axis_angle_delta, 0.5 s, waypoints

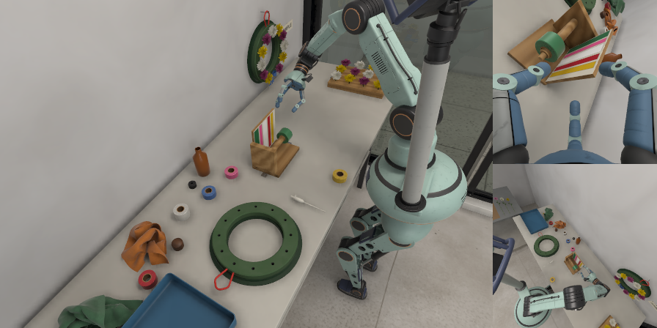R 468 -14 1035, 4 85 -53, 90 19 39, 75, tips 0 -45 146, 39 22 147, -39 23 147. Base. Camera -64 995 1805, 44 -57 -69, -84 -53 -9

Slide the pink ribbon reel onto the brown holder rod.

position: 6.8 11.1 10.7; rotation: -1.00 0.02 0.01 27.4; gripper: 7.5; thumb: 0.0 -0.1 0.0; index: 0.0 0.0 0.0; middle: 0.0 0.0 0.0
base: 0.0 0.0 0.0
